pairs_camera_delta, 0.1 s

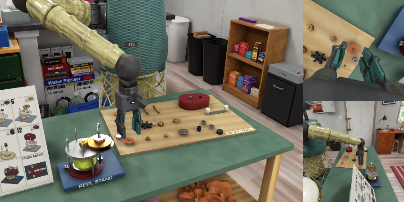R -81 101 1114, -2 91 42, -86 20 -47, 46. Camera 631, 2 -91 -42

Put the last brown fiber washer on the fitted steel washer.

position x=+0 y=+12 z=+7 rotation rx=+0.1 ry=-3.2 rz=-1.6
